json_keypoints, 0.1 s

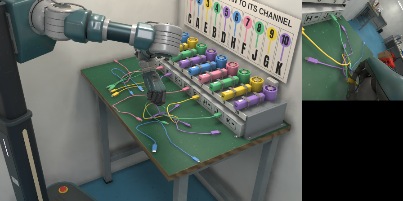R 359 -317 50, -17 4 -98, -29 -96 1, 1, tips 18 35 105, 19 56 108, 7 45 63, -10 42 56, -22 42 51. Base. Camera -606 -1108 892, 64 54 -55, 64 -76 0
{"arm": {"points": [379.4, -322.3, 168.1, 362.1, -307.4, 49.8, 355.9, -327.4, 50.0], "thumb": [17.6, 34.7, 105.5], "index": [18.8, 56.3, 108.2], "middle": [6.8, 44.9, 63.0], "ring": [-10.1, 42.2, 56.0], "little": [-21.8, 42.0, 50.6]}, "base": [0.0, 0.0, 0.000]}

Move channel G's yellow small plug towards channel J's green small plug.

{"arm": {"points": [377.7, -322.2, 163.5, 360.3, -307.6, 45.2, 354.3, -326.9, 45.4], "thumb": [18.0, 42.1, 102.0], "index": [20.4, 47.4, 103.1], "middle": [6.8, 44.6, 63.4], "ring": [-10.6, 41.7, 56.4], "little": [-21.4, 42.0, 50.5]}, "base": [-0.1, 0.0, 0.000]}
